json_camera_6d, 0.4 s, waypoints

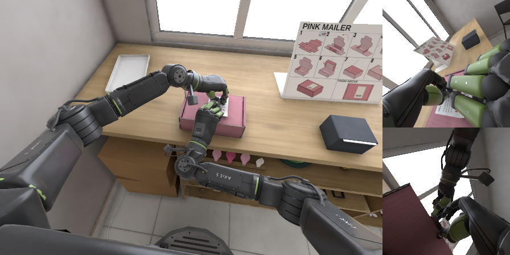R 85 -54 630, 60 -38 70, -9 -91 -42, 22, tips 16 26 125, 23 63 125, 6 63 125, -10 40 66, -22 39 59. L 110 -98 684, 33 48 82, -89 44 10, 0, tips 16 -49 123, 24 -55 126, 6 -51 125, -10 -43 56, -22 -42 51. Base. Head 8 53. Camera 1372, 0 -60 -80
{"right": {"position": [0.085, -0.054, 0.630], "rotation": [-0.795, -0.188, 0.577, -0.088, -0.905, -0.416], "gripper": 0.022, "thumb": [0.016, 0.026, 0.125], "index": [0.023, 0.063, 0.125], "middle": [0.006, 0.063, 0.125], "ring": [-0.010, 0.040, 0.066], "little": [-0.022, 0.039, 0.059]}, "left": {"position": [0.110, -0.098, 0.684], "rotation": [0.306, 0.764, -0.568, -0.894, 0.435, 0.103], "gripper": 0.000, "thumb": [0.016, -0.049, 0.123], "index": [0.024, -0.055, 0.126], "middle": [0.006, -0.051, 0.125], "ring": [-0.010, -0.043, 0.056], "little": [-0.022, -0.042, 0.051]}, "base": [0.000, 0.000, 0.000], "head": [0.141, 0.924]}

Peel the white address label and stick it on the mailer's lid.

{"right": {"position": [0.084, -0.048, 0.626], "rotation": [-0.797, -0.192, 0.572, -0.081, -0.905, -0.417], "gripper": 0.024, "thumb": [0.015, 0.025, 0.125], "index": [0.023, 0.063, 0.125], "middle": [0.006, 0.063, 0.126], "ring": [-0.010, 0.040, 0.066], "little": [-0.021, 0.040, 0.058]}, "left": {"position": [0.109, -0.092, 0.691], "rotation": [0.305, 0.762, -0.572, -0.898, 0.429, 0.093], "gripper": 0.000, "thumb": [0.016, -0.055, 0.120], "index": [0.023, -0.048, 0.123], "middle": [0.006, -0.046, 0.123], "ring": [-0.010, -0.043, 0.056], "little": [-0.021, -0.041, 0.052]}, "base": [0.000, 0.000, 0.000], "head": [0.143, 0.922]}
